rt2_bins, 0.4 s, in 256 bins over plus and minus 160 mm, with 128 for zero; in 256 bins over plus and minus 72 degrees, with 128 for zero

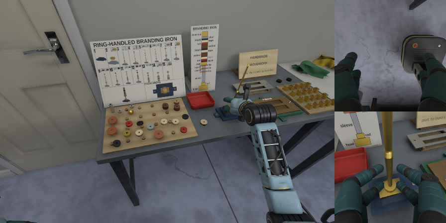R 571 -409 846, 82 -21 -53, -25 -97 -1, 21, tips 19 -19 131, 19 19 131, -19 19 131, -19 -19 131. L 251 370 788, 0 0 -100, 0 -100 0, 112, tips 19 66 131, 19 -66 131, -19 -66 131, -19 66 131. Base. Head -12 45. Camera 131 -16 1302, 69 -15 -71, -21 -98 0

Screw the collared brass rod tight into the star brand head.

0 128 128 128 128 128 128 238 128 128 129 128 129 130 128 129 130 128 127 130 128 128 128 128 128 128 0 128 128 128 128 128 128 128 128 128 128 128 128 128 128 128 128 128
